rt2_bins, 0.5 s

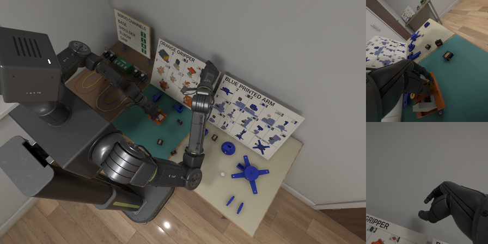R 583 -146 392, 63 56 -54, 68 -7 73, 11, tips 13 23 104, 13 56 105, 6 36 62, -9 33 56, -18 34 49. L 347 25 80, 0 0 -100, -16 99 0, 0, tips 2 -31 105, 22 -49 106, 6 -37 58, -8 -35 53, -18 -34 48. Base. Camera 80 -445 1049, 32 29 -90, 61 -79 -4

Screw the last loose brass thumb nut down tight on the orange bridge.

0 128 128 128 128 128 128 221 128 128 128 128 128 128 128 128 128 128 128 128 128 128 128 128 128 128 128 128 128 220 137 134 128 119 122 128 128 128 128 128 128 128 128 128 128 128 128 128
